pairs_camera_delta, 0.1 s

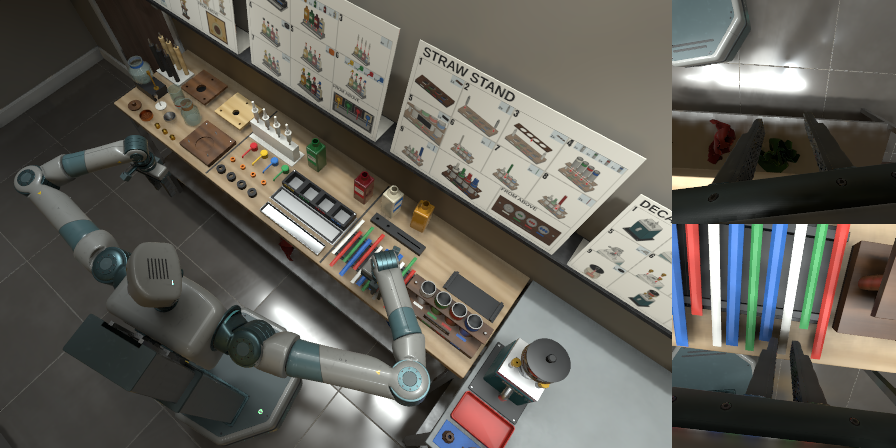R 142 240 1501, -1 48 88, 76 57 -31, 18. L -652 -130 1657, 2 45 89, -88 -41 22, 55. Base. Camera 1488, -2 -46 -89

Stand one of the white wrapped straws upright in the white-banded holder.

R: position x=+0 y=+9 z=+16 rotation rx=+0.1 ry=+0.0 rz=+0.0 | L: position x=+0 y=+0 z=+0 rotation rx=+0.0 ry=+0.1 rz=+0.0 | base forward=+0 left=+0 turn_left=+0.0
